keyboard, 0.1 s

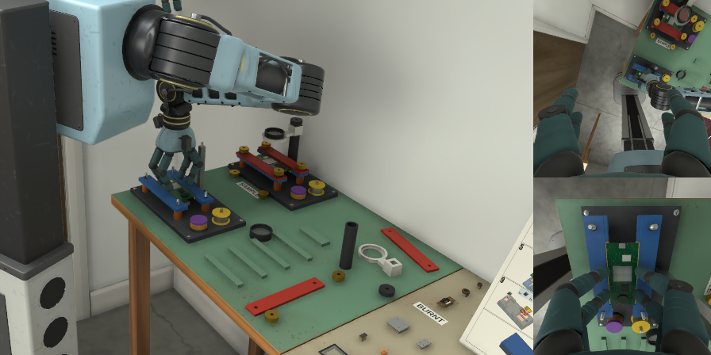R -151 693 1337, 0 100 0, 79 0 61, 32, tips 19 -24 131, 19 24 131, -19 24 131, -19 -24 131. L -232 321 1450, 0 100 0, 86 0 -50, 112, tips 19 66 131, 19 -66 131, -19 -66 131, -19 66 131. Base. Camera 759, 4 45 89, 100 -8 0

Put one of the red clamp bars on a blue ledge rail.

R> r14 s2 x8 thumb 0 3 0 index 0 -2 0 ring 0 3 0
